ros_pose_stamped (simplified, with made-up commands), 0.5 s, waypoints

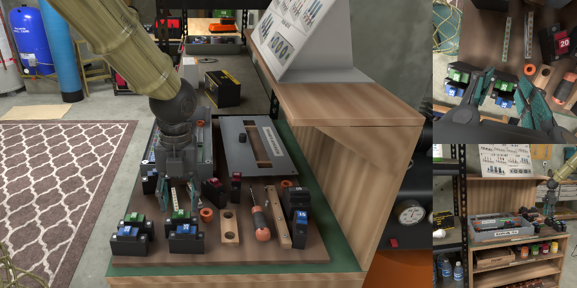R 635 -334 108, 0 0 -100, 91 -40 0, 52. Camera 470 -846 558, 38 77 -50, 90 -44 1
pose: {position: {x: 0.6354, y: -0.3340, z: 0.1084}, orientation: {x: 0.838, y: 0.546, z: -0.002, w: 0.000}}
gripper: {position: 0.0521}

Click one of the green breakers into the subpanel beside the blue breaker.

pose: {position: {x: 0.6378, y: -0.3347, z: 0.0784}, orientation: {x: 0.836, y: 0.549, z: -0.001, w: 0.000}}
